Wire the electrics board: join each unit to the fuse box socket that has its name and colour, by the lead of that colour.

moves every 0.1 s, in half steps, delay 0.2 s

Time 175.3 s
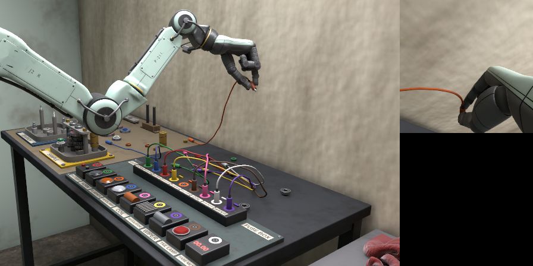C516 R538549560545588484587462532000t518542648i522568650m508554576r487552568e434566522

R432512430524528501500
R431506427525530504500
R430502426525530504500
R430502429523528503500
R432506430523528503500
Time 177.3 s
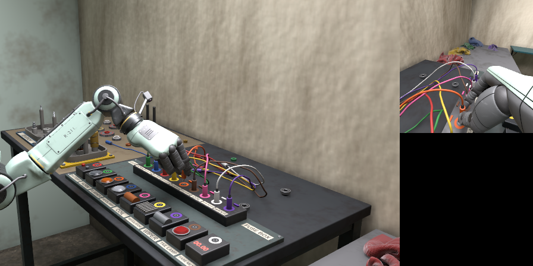C516 R490602511545585525561491421000t517542649i522570651m508553580r487550571e377603485

Ri500497499r500500501
Rm500500501
hold
R502498501
hold
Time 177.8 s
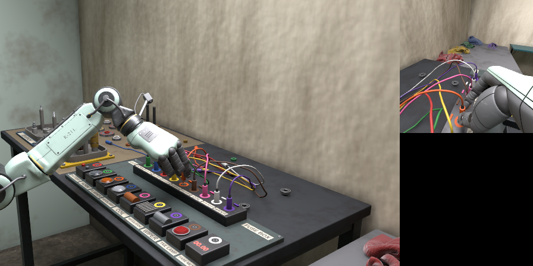C516 R490602511545585526561491421001t517542649i521569650m508553581r487550572e377603485

hold
hold
R496506503503500495500t502507498i501494498m500500499
R496512504505498489500m500500498r500501498
R496514503504498491500t502508498i501493498m500500497
R500510500502500496500r500501498
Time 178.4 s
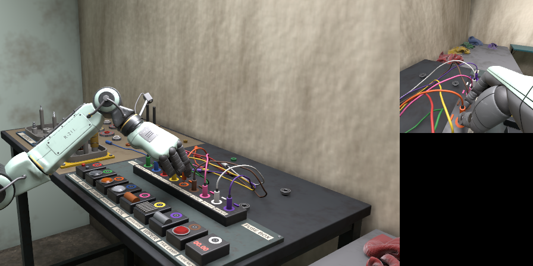C516 R490602511547584526561491421000t518542649i521569650m508553581r487550572e376603484

R498508499
R498506499
R496506503t501509498i501493498m500501499r500500499
R497506505t501510497i502491497m500501498
R503506504t501511497i502489497r500500499
